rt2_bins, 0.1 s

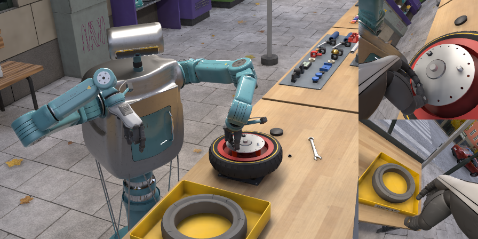R 448 -259 271, 0 0 -100, 100 -1 0, 32, tips 16 15 124, 15 79 126, 6 44 74. L 484 125 115, 0 0 -100, 93 -36 -1, 2, tips 18 -34 106, 19 -57 108, 7 -44 64. Base. Camera 1645 -962 1020, -72 53 -44, 62 78 -8

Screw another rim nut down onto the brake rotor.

0 128 128 128 128 128 128 172 128 128 128 128 128 128 128 128 128 128 128 128 128 128 130 249 128 130 129 128 126 129 128 128 128 128 128 128
